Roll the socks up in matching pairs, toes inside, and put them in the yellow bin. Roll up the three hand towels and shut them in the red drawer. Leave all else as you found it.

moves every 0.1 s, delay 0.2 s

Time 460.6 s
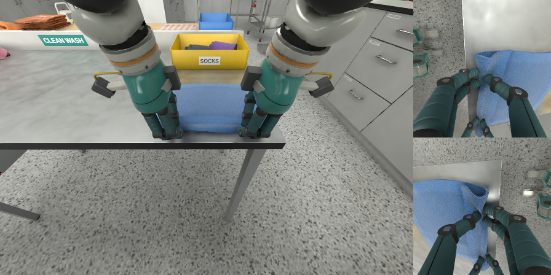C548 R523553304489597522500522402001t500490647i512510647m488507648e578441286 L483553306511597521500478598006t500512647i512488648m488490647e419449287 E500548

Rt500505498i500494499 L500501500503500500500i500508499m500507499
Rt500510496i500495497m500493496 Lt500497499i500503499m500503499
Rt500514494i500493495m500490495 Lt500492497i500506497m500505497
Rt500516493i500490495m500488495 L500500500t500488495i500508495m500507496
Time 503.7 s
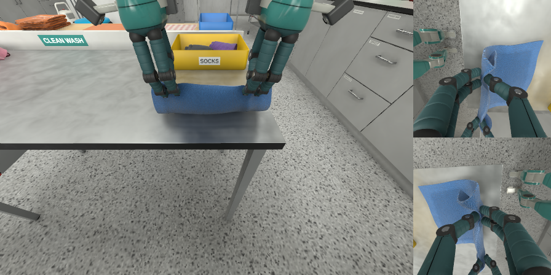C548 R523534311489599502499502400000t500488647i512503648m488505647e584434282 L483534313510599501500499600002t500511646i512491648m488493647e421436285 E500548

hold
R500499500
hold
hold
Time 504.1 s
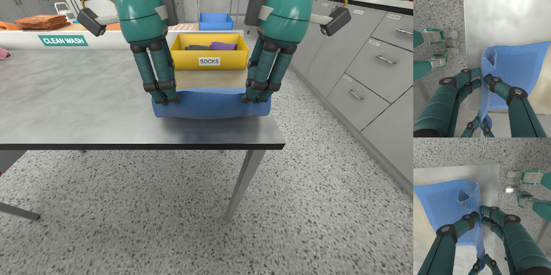C548 R522536309489599500500500400000t500488647i512503648m488505647e584436283 L483536311510599500500500600002t500511646i512491648m488493647e421437285 E500548

hold
hold
R500499501 L500499501
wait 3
R500502498499500500500 L500501497499500500500
R500503495498500500500 L500503495498500500500
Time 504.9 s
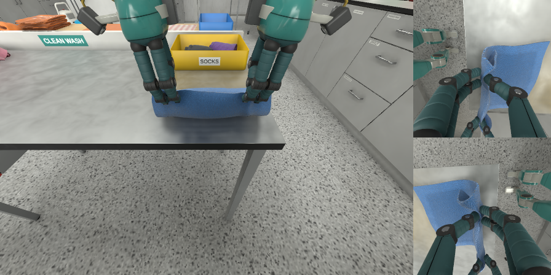C548 R522536309489599500500500400000t500488647i512503648m488505647e584436283 L484536311510599500500500600002t500511646i512491648m488493647e421437285 E500548

R500505493496500500500 L500505493496500500500
R500507492494500500500 L500507492495500500500e501505502
R500508493494500500500 L500508492494500500500e502506503
R500509494494500500500 L500508493494500500500
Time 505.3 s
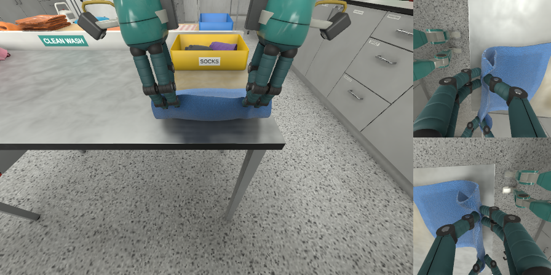C548 R522538307489599496500496400000t500488647i512503648m488505647e584437283 L483538309510599495500505600002t500511646i512491648m488493647e421438285 E500548

R500509495493500500500 L500509495493500500500
R500509496491500500500 L500509496492500500500
R500511497488500500500 L500511497489500500500
R500511498486500500500 L500511499486500500500
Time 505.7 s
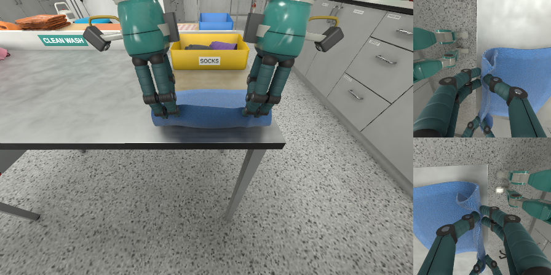C548 R523541304489599487499487401000t500488647i512503648m488505647e584441285 L483541306510599487500513599002t500511646i512491648m488493648e421442286 E500548

R500510502485500500500e490523506 L500510502485500500500
R500508505486500500500e486523506 L500509505486500500500
R500508508486500500500e484525505 L500508509486500500500
R500508510486500500500e481527505 L501507511486500499500
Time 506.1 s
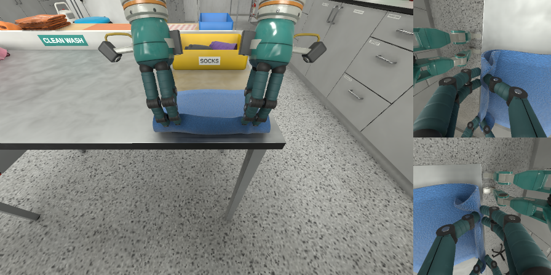C548 R523545304489593466499465406000t500488647i512503648m488505647e581451287 L483546305510593466500534594002t500510646i512491648m488492648e423452289 E500548

R500507511488500500500e480526504 L500508512488500499500
R500506511489500500500e479525503 L500508512489500500500
R500506510490500500500e476524501 L500506512490500500500
R500507509490500500500 L500507510490500500500
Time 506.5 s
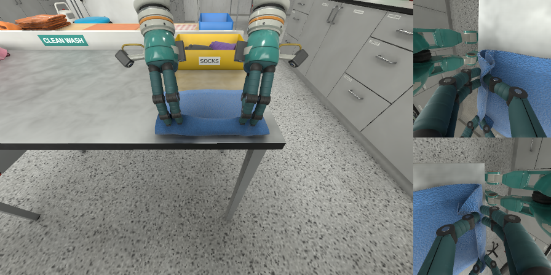C548 R523548307489586450499449414000t500488647i512504648m488505647e574462289 L483548309511586450500551586002t500510646i512490648m488492648e431464290 E500548

R500504508493500500500 L500505509493500500500
R500504505495500500500 L500504506495500501500
R500502503497500500500
L500501501499500500500
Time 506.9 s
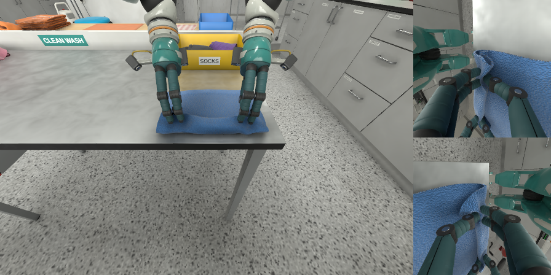C548 R522550312489578438500437422000t500489646i512504648m488506647e563473289 L483551313511577437500563578002t500510646i512490648m488492648e444475289 E500548

hold
hold
hold
hold
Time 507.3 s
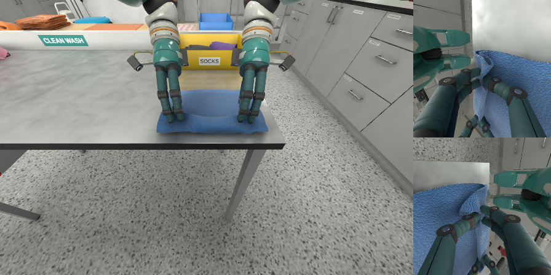C548 R522551312489576436500436423000t500489646i512504648m488506648e560476289 L483551314511576436500564576002t500510646i512490648m488492648e448478289 E500548

R500502500 L500501500
R500503500 L500503500
R500504500 L500504500
R501504500 L500504500
R500504498 L501503498
R500503496 L501501496
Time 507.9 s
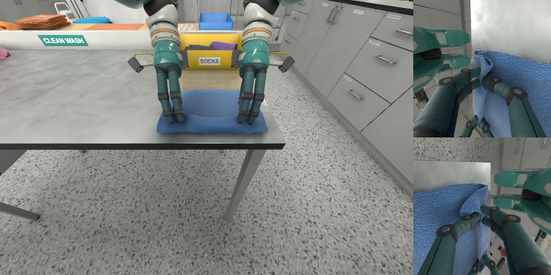C548 R522551312489576436500436423000t500489646i512504648m488506648e559476289 L483552314511576436500564577002t500510646i512490648m488492648e448479288 E500548

R500502493 L500500494
R500502491 L500500492
R500502490 L499500491
R501502490 L499500491
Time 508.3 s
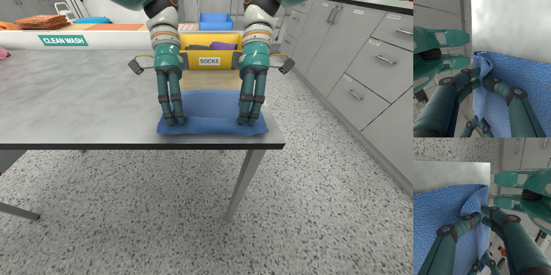C548 R522552311489576436500436423000t500489646i512504648m488506648e561476289 L484553312511576436500564577002t500510646i512490648m488492648e446478289 E500548

R500502490 L500500491e490491502
R500502490 L500500491
R500502491 L500500492
R501502493 L500500495
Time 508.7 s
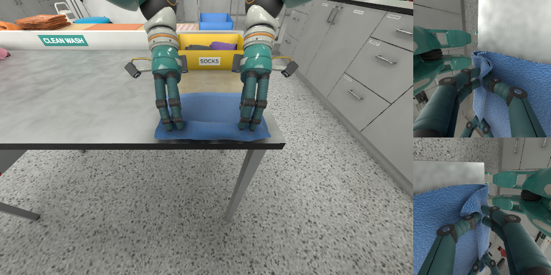C548 R522552307489576436500436423000t500489646i512504648m488506648e566473289 L483553308510576436500564577002t500510646i512490648m488492648e441475290 E500548

Re502496500
L500500499
R500502499
hold
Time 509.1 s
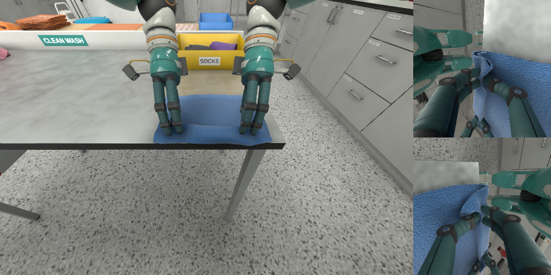C548 R522552304489576436500436423000t500489646i512504648m488506648e568472289 L484553306511576436500564577002t500510646i512490648m488492648e438473290 E500548

hold
R500499499 L500497501
R500496500 L500495501
L500496501
hold
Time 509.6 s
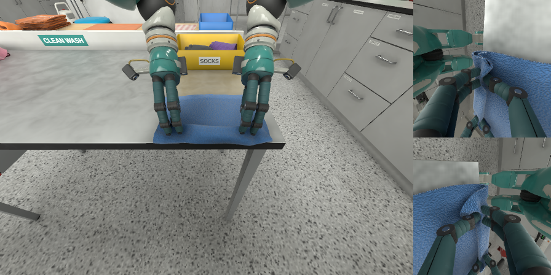C548 R522552304489576436500436423000t500489646i512504648m488506648e568471289 L483552306511576436500564577002t500510646i512490648m488492648e438473290 E500548

hold
hold
R501499500505500500500t500512495i500491495m500492496 L500499500505500500500t500489495i500511495m500509495
R501498501510500500500t500502498i500502498m500502498 L500499501510500500500t500499498i500501498m500500498
R500498502512500500500t500491499i500514499m500513499 L500497501512500500500t500510500i500491499m500489499
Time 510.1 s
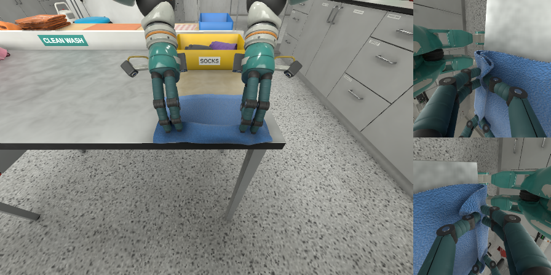C548 R522550304489576436500436423000t500489646i512504648m488506648e568471289 L483551306511576436500564577002t500510646i512490648m488492648e437472290 E500548

R499499503512500500500t500487499i500518499m500516499 L500499501512500500500t500514500i500487499m500486499
R500499504512500500500t500486500i500518499m500516500 L499499503511500500500t500514500i500486499m500485499e489481499
R500499504512500500500i500510500m500509500 L500499504512500500500t500508500i500492500m500492500
R500500503512500500500t500494500i500504500m500503500e508482498 L500499503512500500500t500502500i500497500
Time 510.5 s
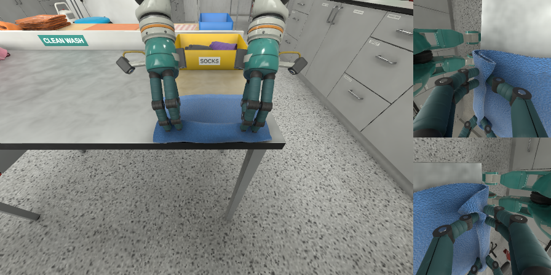C548 R522550305489586450500449414014t500483645i512514647m488515646e575464289 L483551307510586450500551586016t500517645i512484647m488485647e430465290 E500548

R500500503512500500500 L500500502511500500500
R500500504512500500500 L500500503512500500500
R501502503512500500500 L499502503512500500500
R501502503512500500500t500502500 L500502502512500500500
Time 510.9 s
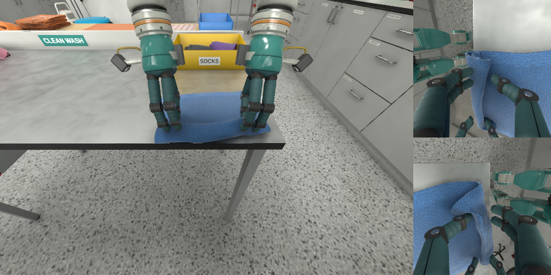C548 R522550307489593466500466406032t500474645i512524647m488523646e579456288 L483550309510593465501535594031t500524645i512477647m488477647e427457290 E500548

R500502502512500500500e501484498 L500501502512499500500
R499500501512500500500 L500501501511500500500
R500499500511501500500 L500500500510500500500e502483498
R500500500506500500500t500502500i500497500m500498500 L500500500506500500500
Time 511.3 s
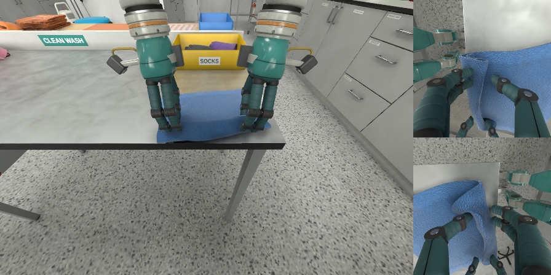C548 R523551309489598484500483401031t500475645i512524647m488523646e581450287 L483551310511598483500517599030t500524645i512477647m488477647e424451289 E500548

R500501501502500500500t500506499i500494499m500494499 L500500501
R500502501t500510497i500491498m500492498
Rt500507498i500494498
Rt500503499i500497499m500497499 Li500501500
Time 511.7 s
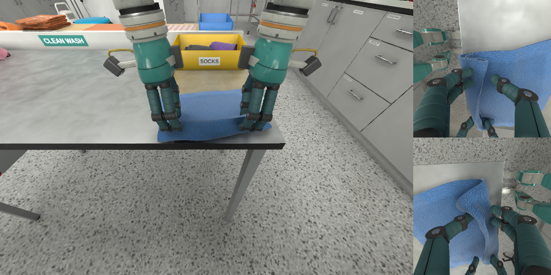C548 R523551309489599494499494400027t500477645i512521647m488522646e580446286 L483551311511599493501507600030t500524645i512477647m488477647e425447288 E500548

Rt500499501m500499500
Ri500501501m500501501
R500500500t500494502i500505502m500505502
Rt500487502i500513502m500513502
Rt500482501i500518501m500518501
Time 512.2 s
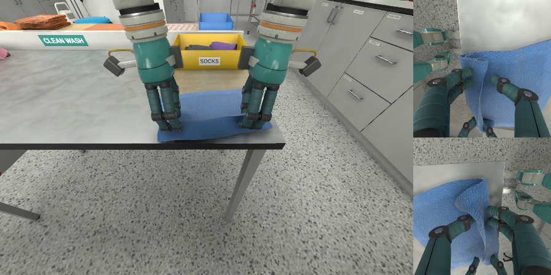C548 R523551309489599494499494400016t500483644i512516645m488516645e580446286 L483551311511599492501507600030t500524646i512477647m488477647e425447288 E500548

hold
Rt500491500
hold
hold
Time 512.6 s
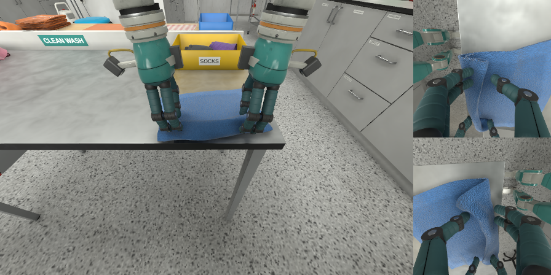C548 R523551309489599494499494400043t500469646i512529647m488529647e580446286 L483551311511599492501508600030t500524646i512477647m488477647e425447288 E500548

Ri500501500 Li500500499
hold
R500499499
hold
R500499500
R500499500 Li500500501
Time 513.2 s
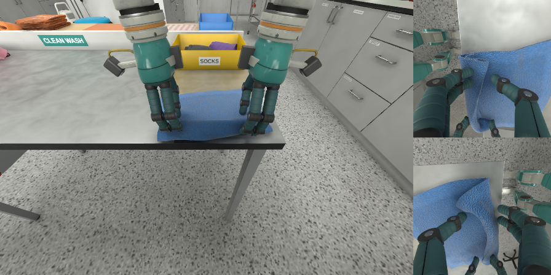C548 R523550309489599494499494400054t500464645i512535647m488535647e581446286 L483551311511599492501508600030t500524646i512477646m488477647e425447288 E500548

hold
R499499499
hold
R500499500
R500499500
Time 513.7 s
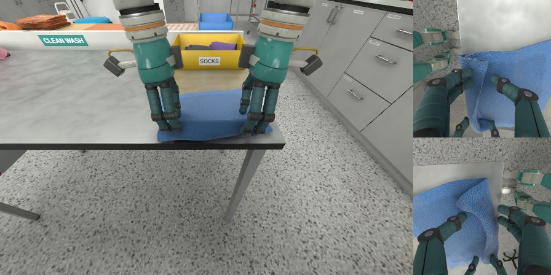C548 R523550309489599494499493400054t500464645i512535647m488535647e581445286 L483551311511599492501508600030t500524646i512477647m488477647e425447288 E500548

hold
hold
R499498500 L500498500
R499496501 L500495500
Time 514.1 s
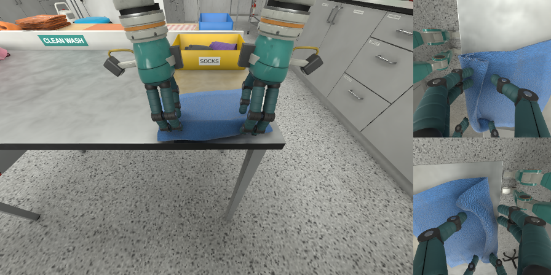C548 R522550309489599494499494400054t500464645i512535647m488535647e581445286 L483551311511599492501508600030t500524646i512477647m488477647e425447288 E500548

R499495501 L500493500
R499496501 L500493500
R499498501
hold
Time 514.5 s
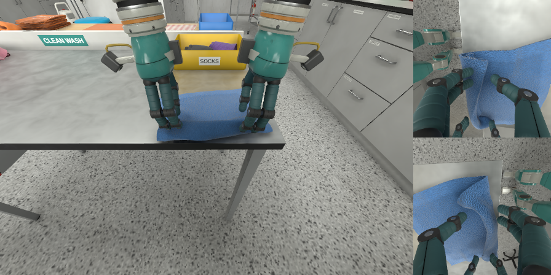C548 R522548309489599494499494400054t500464645i512535647m488535647e581444286 L483549311511599492501507600030t500524646i512477647m488477647e424446288 E500548

hold
hold
R499500501497500500500 L501499500498500500500t500503500i500497500m500497500
R498499502494500500500 L501499501495500500500t500512500i500488500m500489500
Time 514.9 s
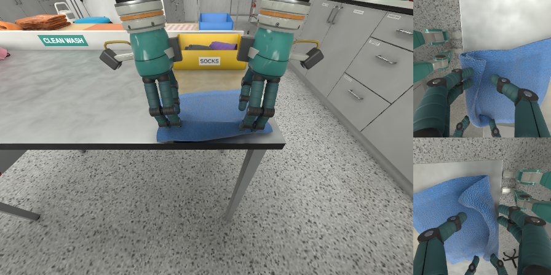C548 R522548309489599494499494400054t500464645i512535647m488535647e581444286 L483548311511599492501508600030t500524646i512477647m488477647e424445288 E500548

R498499503491500500500 L501500502492500500500t500512500i500488500m500488500
R498499503488500500500 L501500502489500500500
R498499504487500500500 L502499502488500500500t500504500
R498499504487500500500 L502500502488500500500
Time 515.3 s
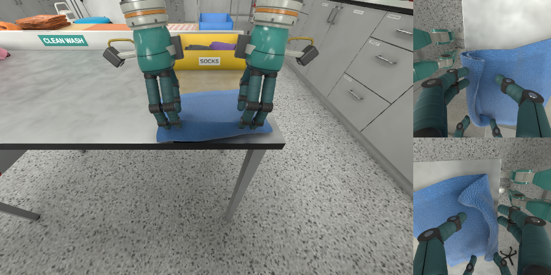C548 R521547310489598483499483401055t500463645i512535647m488535647e580448287 L484548311511598484501517599050t500534646i512467647m488467647e424448288 E500548

R498500504487500500500 L501500502488500500500
R499501504487500500500e484518504 L500501502489500500500
R499502505487500500500e481519504 L501503502489500500500
R500504504487500500500e480522503 L501505503489500500500
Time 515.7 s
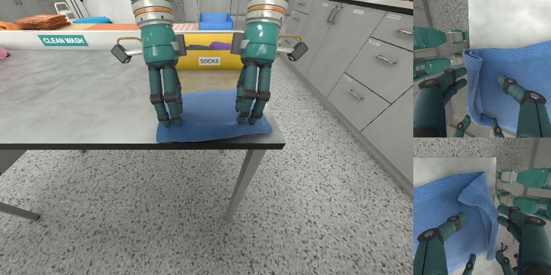C548 R520547311489594467499467406055t500463645i512535647m488535647e576456289 L484548311510594468500532595054t500536646i512465647m488465647e427456290 E500548

R500506503489500500500 L500506503490500500500
R500505503493500500500 L500504502493500500500
R500504499 L500503499
R500502496499500500500
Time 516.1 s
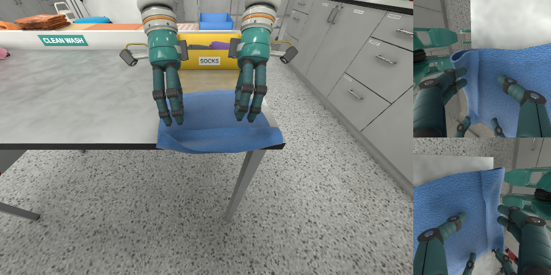C548 R520548313489585449499449414055t500463645i512535647m488535647e568465290 L484549312511587452500548588054t500536646i512465647m488465647e433464290 E500548

R500500494 L500501497
R500500491 L500501496t500501500
R500500491 L499500496
R500500491 L499500496e500496500
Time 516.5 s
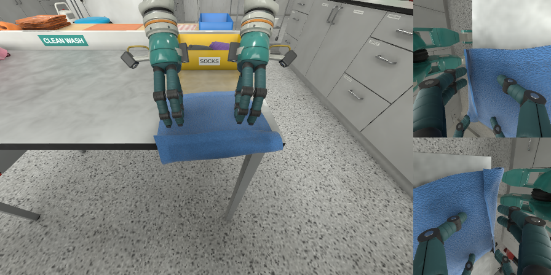C548 R520549311489584447500447415055t500463645i512535647m488535647e567467290 L485550311510586451500549587054t500536646i512465647m488465647e434466290 E500548

R500500491 L500501496t500502500e500496500
R500500491 L501500497
R500501493 L500501497
R500499496
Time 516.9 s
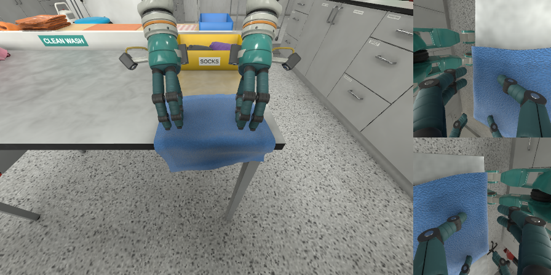C548 R520549307489584447499447415055t500464645i512535647m488535647e571465289 L484550309510587451500549587054t500536645i512465647m488465647e433464290 E500548

R500500497
L500500499
hold
hold
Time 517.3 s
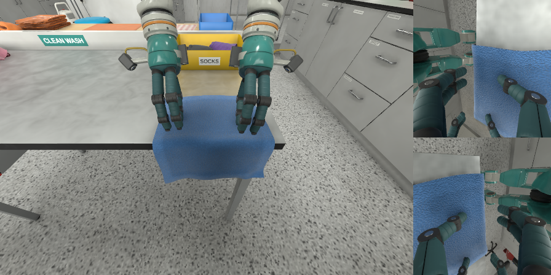C548 R520549305489584447499447415054t500464645i512535647m488535647e572464289 L484550309510587451500549587055t500536645i512465647m488465647e432464290 E500548

hold
hold
hold
hold
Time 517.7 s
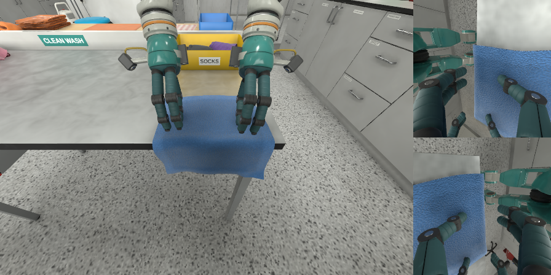C548 R520549305489584447499447415054t500464645i512535647m488535647e572464289 L484550309510587451500549587055t500537645i512465647m488465647e432464290 E500548

hold
Rt500499500 Lt500502501
hold
hold
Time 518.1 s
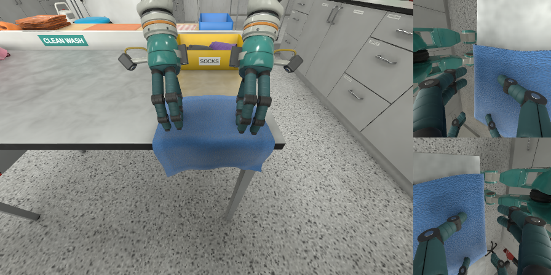C548 R520549305489584447499447415054t500464645i512535647m488535647e572464289 L484550309510587451500549587055t500537645i512465647m488465647e432464290 E500548

L500501500
hold
hold
hold
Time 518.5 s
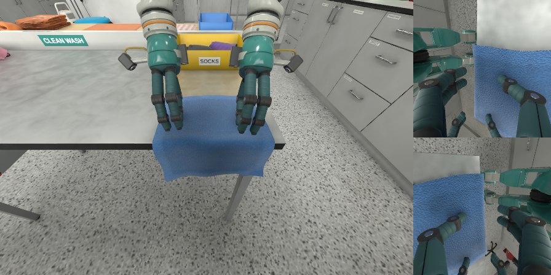C548 R520549305489584447499447415055t500463645i512535647m488535647e572464289 L484550309510587451500549587055t500537646i512465647m488465647e432464290 E500548

hold
hold
Lt500502500
hold
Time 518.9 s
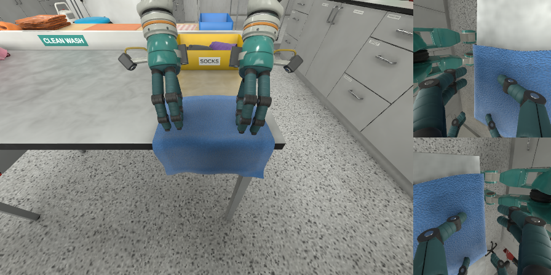C548 R520549305489584447499447415055t500463645i512535647m488535647e572464289 L484550309510587451500549587055t500537646i512465647m488465647e432464290 E500548

hold
hold
Lt500502500
hold
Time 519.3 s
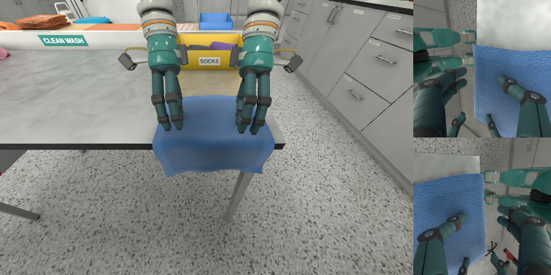C548 R520549305489584447499447415055t500463645i512535647m488535647e572464289 L484550309510587451500549587055t500537646i512465647m488465647e432464290 E500548

hold
hold
hold
hold
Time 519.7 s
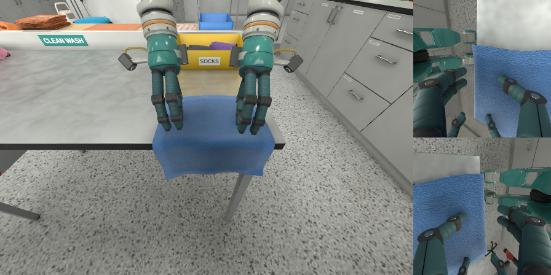C548 R520549305489584447499447415055t500463645i512535647m488535647e572464289 L484550309510587451500549587055t500537645i512465647m488465647e432464290 E500548

hold
hold
hold
hold
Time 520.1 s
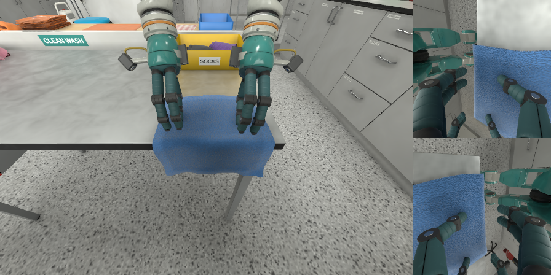C548 R520549305489584447499447415055t500463645i512535647m488535647e572464289 L484550309510587451500549587055t500537645i512465647m488465647e432464290 E500548

hold
hold
Rt500500501
hold
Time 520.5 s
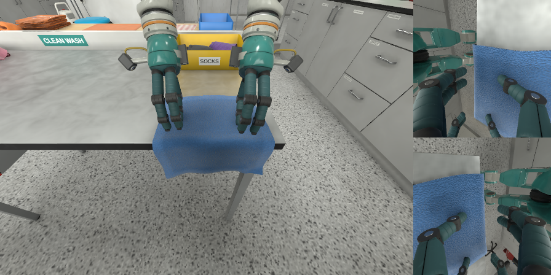C548 R520549305489584447499447415055t500463645i512535647m488535647e572464289 L484550309510587451500549587055t500537645i512465647m488465647e432464290 E500548

hold
hold
Rt500499500
hold
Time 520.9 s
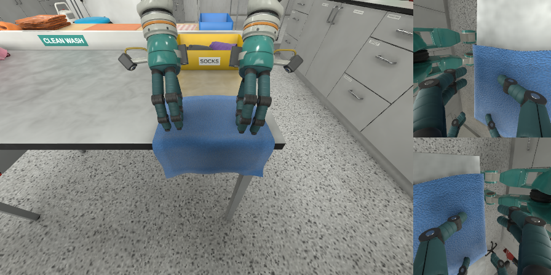C548 R520549305489584447499447415054t500464646i512535647m488535647e572464289 L484550309510587451500549587055t500537645i512465647m488465647e432464290 E500548

Rt500499499
hold
hold
hold
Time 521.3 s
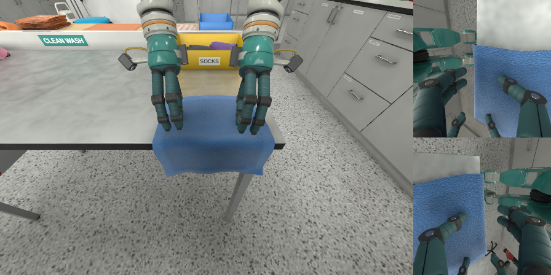C548 R520549305489584447499447415055t500464646i512535647m488535647e572464289 L484550309510587451500549587055t500537645i512465647m488465647e432464290 E500548

hold
hold
hold
hold
